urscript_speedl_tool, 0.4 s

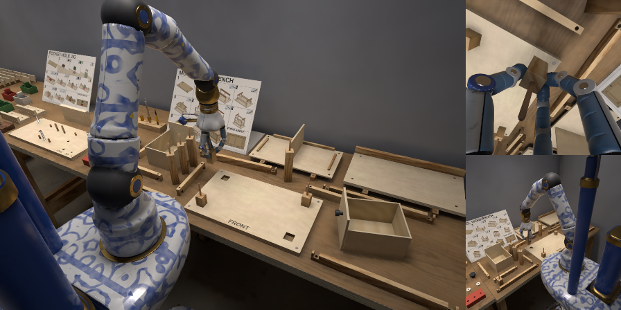R -96 563 862, -1 100 0, 50 1 86, 19, tips 0 -32 149, 8 5 146, -9 5 146. Base. Camera 697, -3 56 83, 100 5 0

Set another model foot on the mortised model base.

speedl(in_tool([-0.080, 0.035, 0.133, 0.00, 0.02, -0.04]), a=5)
rq_move(249)
set_thumb([0.000, 0.000, 0.000])
set_index([0.000, 0.000, 0.000])
set_middle([0.000, 0.000, 0.000])
set_base([0.000, 0.000, 0.000])
